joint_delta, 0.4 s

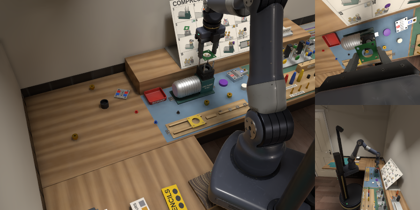R joints 49 35 80 0 65 -12, 376 -357 211, 0 0 -100, -60 -80 0, 57. Torso joints 580. Base. Camera 79 685 964, 32 -63 -71, -89 -46 1

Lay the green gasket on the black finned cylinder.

R506524499498476522492 B500500500
